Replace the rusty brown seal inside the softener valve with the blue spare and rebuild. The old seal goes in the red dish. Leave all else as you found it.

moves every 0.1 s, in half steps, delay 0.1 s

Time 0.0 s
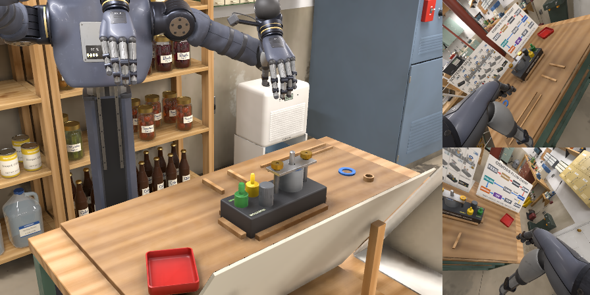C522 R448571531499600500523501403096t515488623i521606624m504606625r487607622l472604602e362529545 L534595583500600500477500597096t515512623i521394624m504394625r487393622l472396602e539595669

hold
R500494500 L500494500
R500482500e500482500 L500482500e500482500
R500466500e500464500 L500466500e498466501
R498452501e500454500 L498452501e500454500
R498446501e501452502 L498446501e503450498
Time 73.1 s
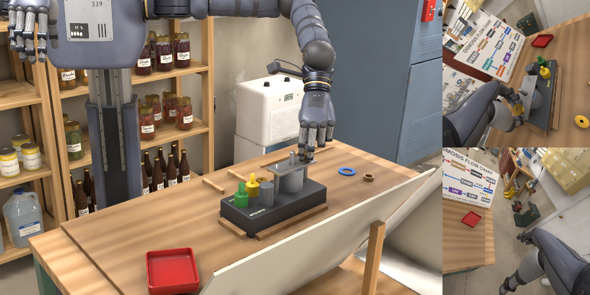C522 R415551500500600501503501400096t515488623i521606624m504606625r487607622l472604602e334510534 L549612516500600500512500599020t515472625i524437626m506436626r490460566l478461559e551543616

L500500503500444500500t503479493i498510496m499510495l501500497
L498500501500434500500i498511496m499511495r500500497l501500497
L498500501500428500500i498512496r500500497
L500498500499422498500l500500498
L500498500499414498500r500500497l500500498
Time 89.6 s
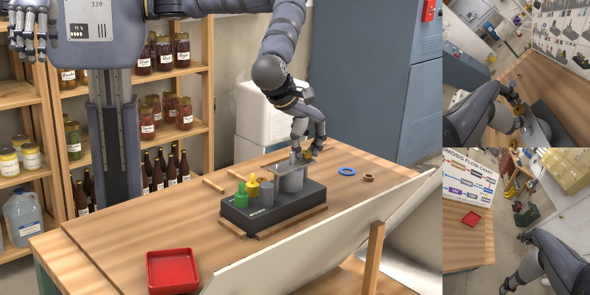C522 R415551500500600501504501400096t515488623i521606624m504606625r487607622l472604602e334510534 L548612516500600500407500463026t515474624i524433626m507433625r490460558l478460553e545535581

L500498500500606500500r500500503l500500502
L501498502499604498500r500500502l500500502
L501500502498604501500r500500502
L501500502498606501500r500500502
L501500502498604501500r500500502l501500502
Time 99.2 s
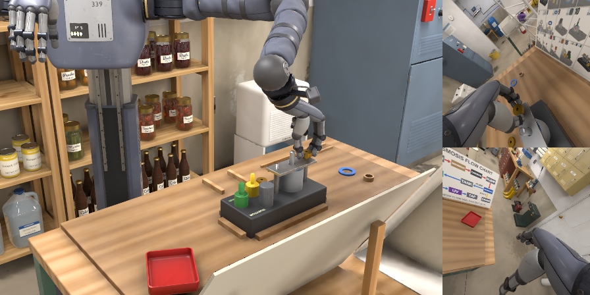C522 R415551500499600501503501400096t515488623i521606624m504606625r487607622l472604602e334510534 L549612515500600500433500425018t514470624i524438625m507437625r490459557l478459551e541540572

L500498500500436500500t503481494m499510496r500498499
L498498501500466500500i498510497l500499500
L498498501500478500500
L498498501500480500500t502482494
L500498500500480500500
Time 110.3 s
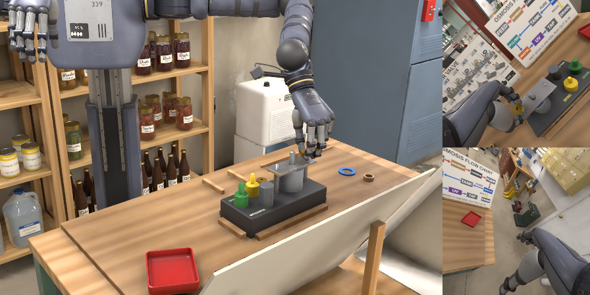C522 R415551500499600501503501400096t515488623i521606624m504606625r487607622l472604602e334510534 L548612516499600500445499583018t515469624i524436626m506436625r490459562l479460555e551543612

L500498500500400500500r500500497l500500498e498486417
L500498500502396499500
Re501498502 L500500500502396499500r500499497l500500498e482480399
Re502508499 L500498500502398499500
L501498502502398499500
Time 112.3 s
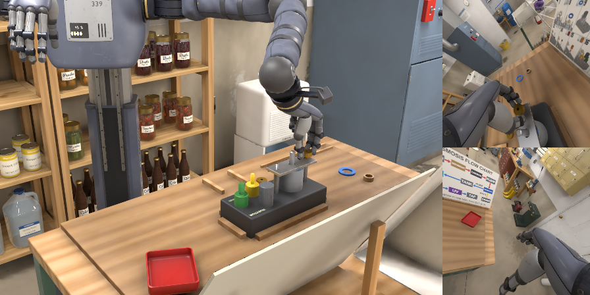C522 R415551500500600501503501400096t515488623i521606624m504606625r487607622l472604602e334510534 L549611516500600500423500436025t515473624i524434626m506433625r490458557l478459551e542540574

L501498502498602501500i500498500r500502502l500501503
L498498501498602501500m500499500r500502506
L498500501500602500500r500501506l501502504
L500500500500602500500l501501505
L500500500500602500500r500500502
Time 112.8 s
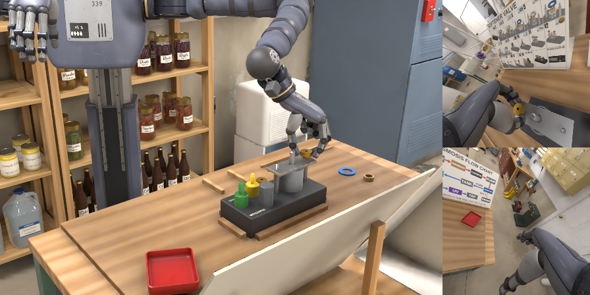C522 R415551500500600501504501400096t515488623i521606624m504606625r487607622l472604602e334510534 L549611516500600501403500525027t515474624i524432626m506432625r490460563l479461556e549540595

L500500500498602501500r500500502
L501500502498602501500r500500502l500500502
L501498502498596501500r500500502
L501498502498584501500
L501500502498576501500r500500501
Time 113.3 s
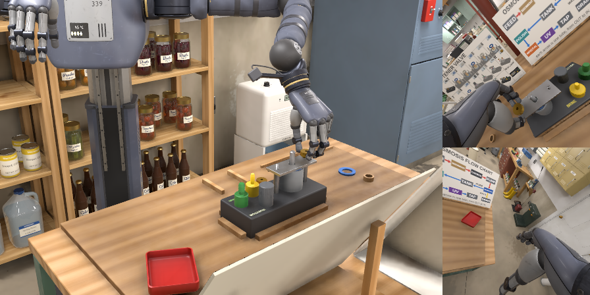C522 R415551500500600501503501400096t515488623i521606624m504606625r487607622l472604602e334510534 L548611516500600501458499591027t515474624i524432626m506432625r490460565l478461559e551543615

L502500499498572501500e497506515
L502500499500568500500
L503500500500568500500m501500500
L502498499498552501500
L502498499498524501500
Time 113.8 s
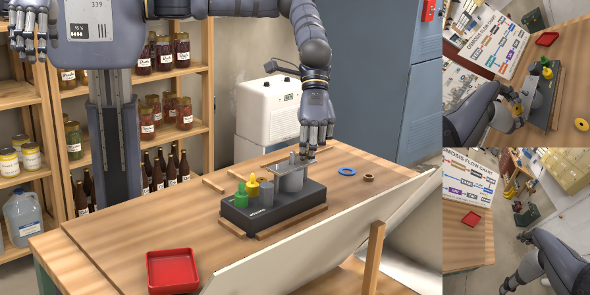C522 R415551500500600501503501400096t515488623i521606624m504606625r487607622l472604602e334510534 L549611516500600500516500599027t515474624i524432626m506432625r490460566l478461560e551543616

hold
L498500501
hold
hold
L500500500499498498500t500495500i500506500m500504501
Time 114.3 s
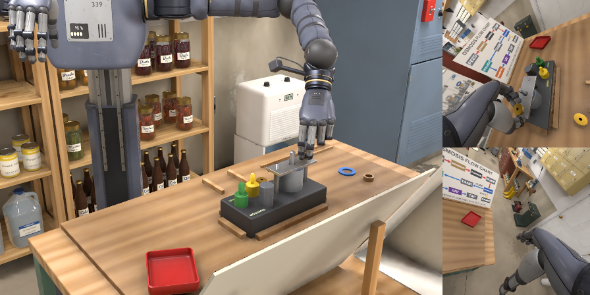C522 R415551500500600501503501400096t515488623i521606624m504606625r487607622l472604602e334510534 L549611516500600500519500598027t515474624i524432626m507432625r490460566l478461560e551543616

L500500500499494498500
L500500500500488500500i500506500m500505500
L498500501500480500500t499501500i500501500m500506500
L498500501502462499500t500493498i499505498m500504498
L498500501503444500500t502485495i499508497m499507496r500500497l501500498
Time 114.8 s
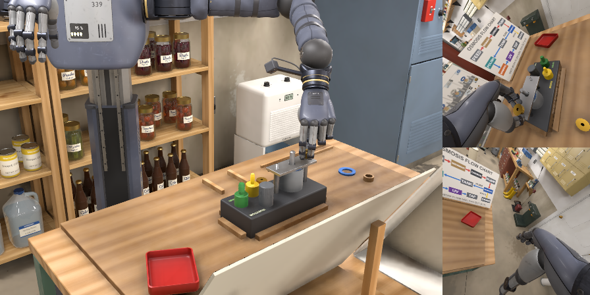C522 R415551500500600501503501400096t515488623i521606624m504606625r487607622l472604602e334510534 L549611516500600500502500600020t514471625i524437626m507436626r490460566l478461560e551543617

L500500503500434500500t503479493i498511496m499510495
L498498501500428500500t503482494i499509497m499509496r500500497l501499497
L500498500500424500500t503481494i498511497m500510496r500500497l501500497
L500498500499416498500t503482494l501500497
L500498500499406498500t503483495i498510497m500509496r500500497l500500498
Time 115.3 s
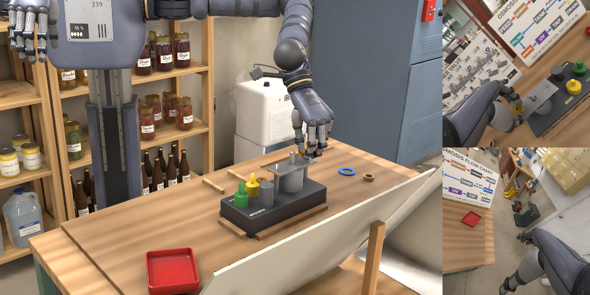C522 R415551500500600501503501400096t515488623i521606624m504606625r487607622l472604602e334510534 L549611516500600500439500579017t515469624i524437626m507436625r490460561l479461555e551543612

Re500498500 L499498498500400500500t502484495m499509497r500500497l500500498e496484416
L499498498500396500500t502481494i498511496m499509496l500500498
L502496499500396500500r500499497l500499498
L500500500500396500500
L500498500502412499500i498510497m500508497l500499499e476490419
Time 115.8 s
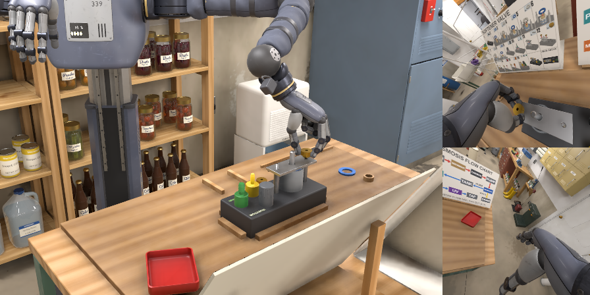C522 R415551500500600501503501400096t515488623i521606624m504606625r487607622l472604602e334510534 L549611516500600499400500498017t516470624i524438625m506437625r490459557l479460552e548539589

L498498501503450500500
Lr500499499l500499499
Lt501483494m500507497
Lt501487496i499508498m500505498r500499499l500499499
L500492500r499498499
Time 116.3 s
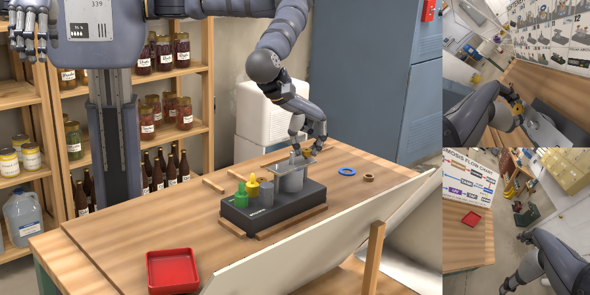C522 R415551500500600501504501400096t515488623i521606624m504606625r487607622l472604602e334510534 L549611516500600500403500476018t516470624i524437626m506437625r490458556l478459551e546538583

L500474500
L505458506500498500500
L519454518500496500500
L533474528500492500500t501485496i498509497m500507498
L540524534500490500500t501483494i498510496m500508497
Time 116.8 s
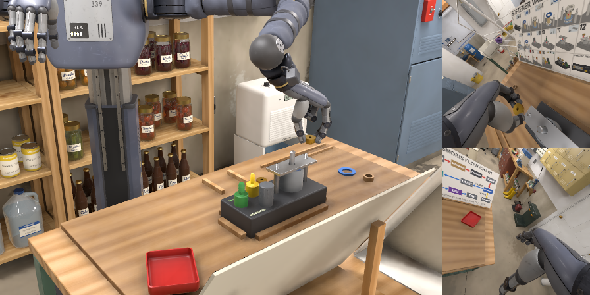C522 R415551500500600501503501400096t515488623i521606624m504606625r487607622l472604602e334510534 L552603519500600500404500473018t516470624i524437626m506437625r490457556l478458551e548537588

L542568536500490500500t502481494i498511496m500509497
L542586536500492500500
L540586534500492500500
L539586533500492500500e501512502
L534584529499492498500e498510491
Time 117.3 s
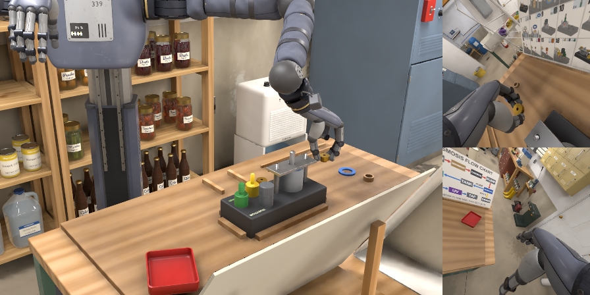C522 R415551500500600501503501400096t515488623i521606624m504606625r487607622l472604602e334510534 L563624528500600501406500465017t515470624i524438625m507437625r490457556l478458551e549542592

L522580521499494498500
L513570513500496500500
L504548505
L500526500
Lt502482495i498510497m499508497
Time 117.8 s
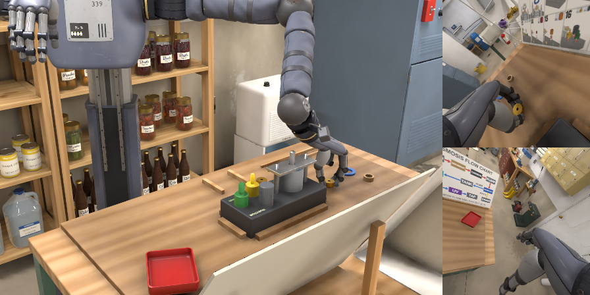C522 R415551500500600501503501400096t515488623i521606624m504606625r487607622l472604602e334510534 L567639531500600500407500462017t515470624i524438625m507437625r490457556l478458551e547546587

Lt502486496i498508498m499506498
L500502500t502484495i498509497m499507497
Lt502487496i498508498m500505498
Lt501492498i499505499m500503499
L500500500t500498500i500501500m500501500
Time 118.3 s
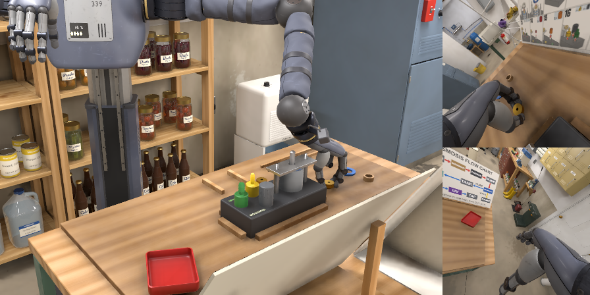C522 R415551500500600501503501400096t515488623i521606624m504606625r487607622l472604602e334510534 L567639531500600500407500462018t516470624i524437626m506437625r490457556l478458551e547546587

Lt500501500i500499500m500499500
L500498500t500502500i500497500m500497500
L500490500t500503500i500496500m500496500
L500472500t500506500i500493500m500493500r500501501l500501501
L497448500500504500500t500513500i500486500m500486500r500501502
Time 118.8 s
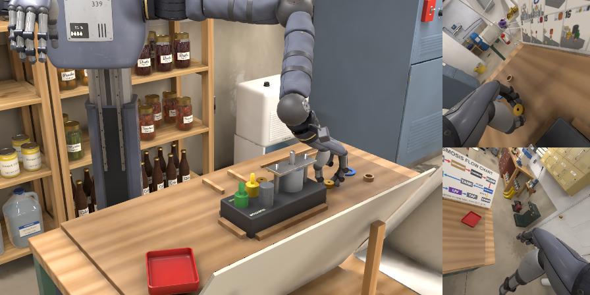C522 R415551500499600501503501400096t515488623i521606624m504606625r487607622l472604602e334510534 L567637531500600500407500462027t516474624i524432626m506432625r490457556l478458551e548545589

L492424496500512500500t500514500i500486500m500485500r500502506l501502505
L484410487500526500500r500501504l501501504
L474410477500546500500r500502506l500500504
L466420471500560500500r500501505l501501504
L461436467500568500500l501501504
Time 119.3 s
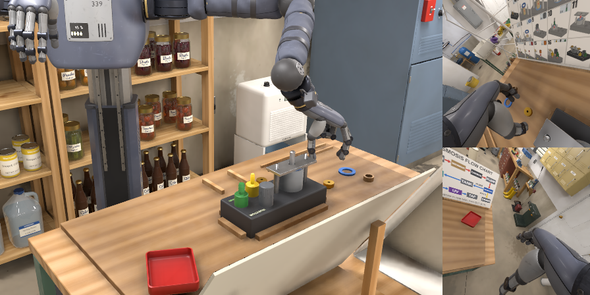C522 R415551500500600501503501400096t515488623i521606624m504606625r487607622l472604602e334510534 L562615527500600500400500493055t515488624i524418626m506417625r490460564l478460557e550542600

L460450466500570500500
L460458466500572500500r500500501
L461460467500572500500
L459460469500572500500
L461472470500568500500
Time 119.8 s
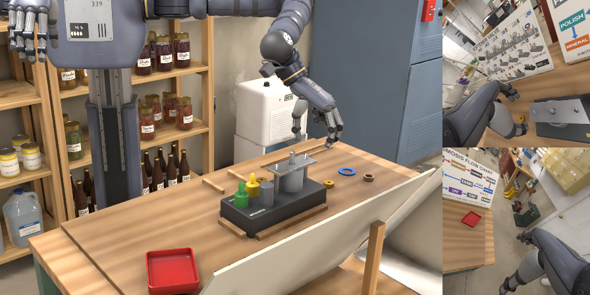C522 R415551500500600501503501400096t515488623i521606624m504606625r487607622l472604602e334510534 L551603518501600500417500556056t515488624i524418626m506417625r490460566l479461559e551542609

L466502474498558501500
L475528479498544501500
L488542489500522500500
L497540497
L500522500
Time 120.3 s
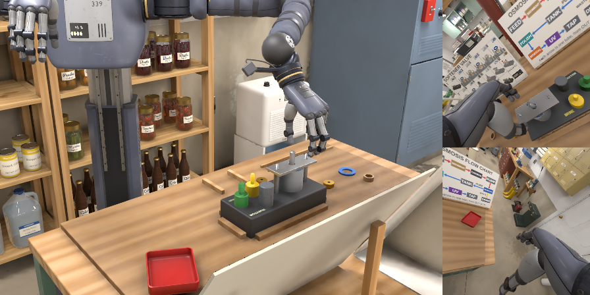C522 R415551500500600501503501400096t515488623i521606624m504606625r487607622l472604602e334510534 L546609513501600500439500579056t515488624i524418626m506417625r490460566l479461559e551542609

hold
hold
hold
L501512502t500495500i500505500m501505500
L501524502
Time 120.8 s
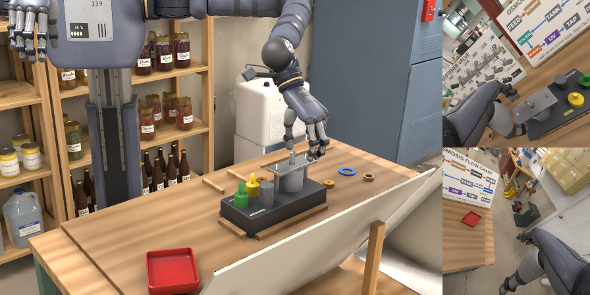C522 R415551500500600501503501400096t515488623i521606624m504606625r487607622l472604602e334510534 L546610513501600500439501579054t516488625i524419626m506418625r490460566l479461559e551542609

L500528500i500505500m500505500
L500526500t499496500i500506500m500505500
L500516500t499496500i500506500m500505500
Lt500496500i500507500m500505500
Lt500501500i500501500m500505500
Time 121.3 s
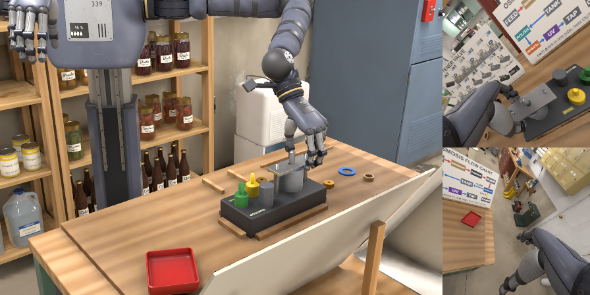C522 R415551500500600501503501400096t515488623i521606624m504606625r487607622l472604602e334510534 L546616513501600500439500579041t515483625i524427626m506427626r490460566l479461559e551542608

Lt501493499i499505499m500503499
Lt502479496i498512497m500509497r500499498l500499498
Lt503466490i498518495m499515494r500500497l501500497
L498496501t503464489i498519495m499516494r500500497l501500497
L498476501t503464488i498520494m499517494r500500497l501499497
L498452501r500500497l501499498
L497426503r500500497l500500498
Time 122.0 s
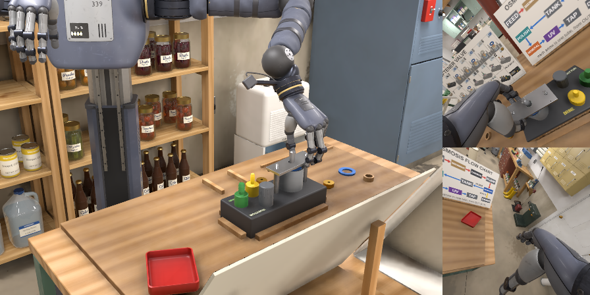C522 R415551500499600501503501400096t515488623i521606624m504606625r487607622l472604602e334510534 L546611513501600500439500579038t515481624i524428626m506428625r490460561l479460555e551542609

L493410503r500500497l500500498
L469428519501500502500
L448466534r500499497l500499498
L436514541
L434552543
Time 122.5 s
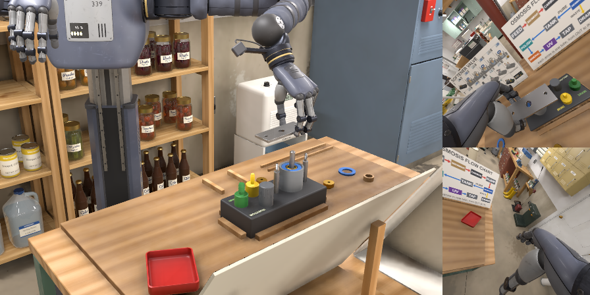C522 R415551500500600501503501400096t515488623i521606624m504606625r487607622l472604602e334510534 L536599519500600500439500579038t514481624i524428625m506428625r490459557l478459552e551542614

L433570544t504464488r500499499l500499499
L434572543
L433572541
L434570543r500499499
L434570543
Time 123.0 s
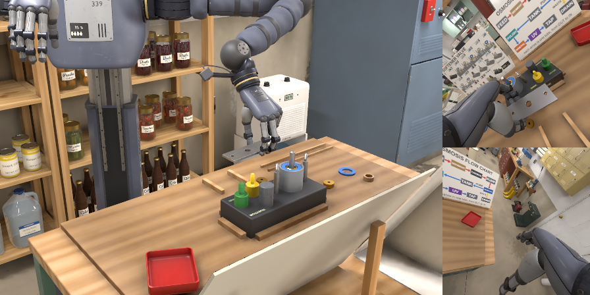C522 R415551500500600501503501400096t515488623i521606624m504606625r487607622l472604602e334510534 L519618531500600500439500579038t514481624i524428625m506428625r490458556l478458551e551543611

L437572540
L450574533e496514441
L465572523
L482554509
L494536505
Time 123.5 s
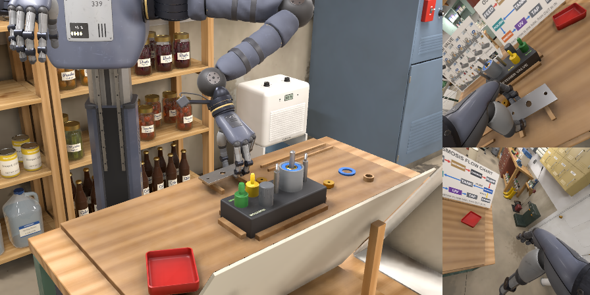C522 R415551500500600501503501400096t515488623i521606624m504606625r487607622l472604602e334510534 L507636538500600500439500579038t514481624i524428625m506428625r490458556l478458551e550547597

L501516502
hold
hold
hold
Lt503472492i498515496m500513496
L499498498t501490498i499505499m500505499
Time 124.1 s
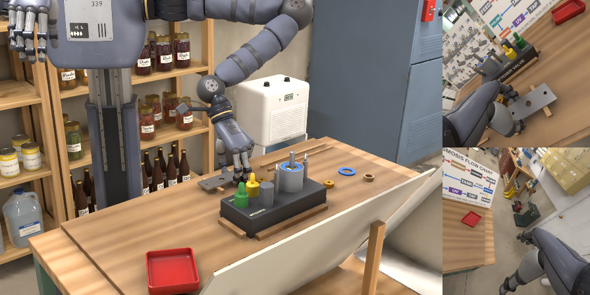C522 R415551500500600501503501400096t515488623i521606624m504606625r487607622l472604602e334510534 L507638538500600500439500579038t514481624i524428625m507428625r490458556l478458551e549548596

Lt500501500i500499500m500499500
L500494500t500502500i500498500m500498500
L500474500t500502500i500497500m500497500
L503450497500502500500t500503500i500496500m500496500
L519430482500504500500t501510500i500489500m500489500r500500503l501502502
L538420467500508500500t501511500i500488500m500489500r500501504l501503503
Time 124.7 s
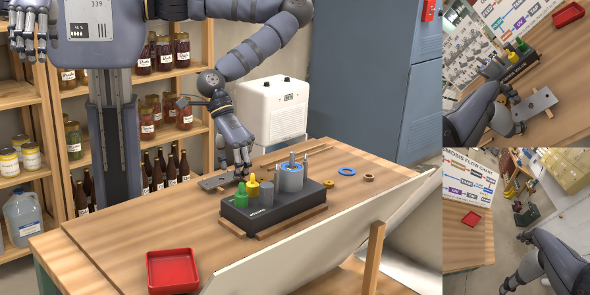C522 R415551500500600501503501400096t515488623i521606624m504606625r487607622l472604602e334510534 L508631538500600501439499580047t514485624i524423626m507423625r490458556l478458551e550545602

L552418456500512500500t501507500r500500505l500502505
L557422449500512500500r500501504
L560426447500512500500r499500504l500500503
L561426445500514500500
L561424445499514498500r500500502l501500502
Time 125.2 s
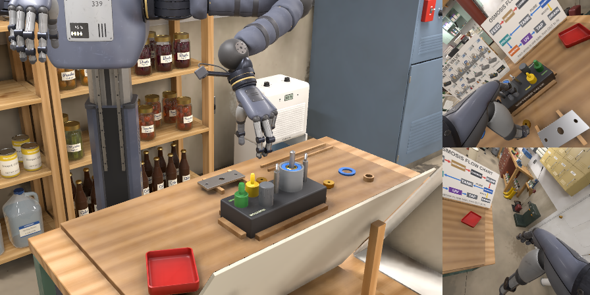C522 R415551500500600501503501400096t515488623i521606624m504606625r487607622l472604602e334510534 L522610525500600501448499585066t515494624i524413626m507413625r490459563l478461557e551542613

L559428445499514498500r500500502
L562448443500514500500l500500502
L563476444500514500500r500501501
L544528459499510498500l500500501
L522576480r500501501
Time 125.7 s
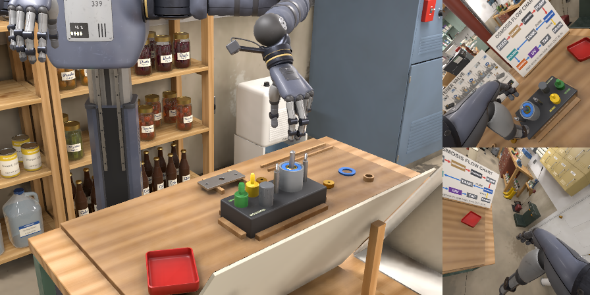C522 R415551500500600501503501400096t515488623i521606624m504606625r487607622l472604602e334510534 L538597510500600500459500591066t515494624i524413626m507413625r490459565l478461559e551541609

L506584495500502500500
L501562502
L498532504
L498510501
hold
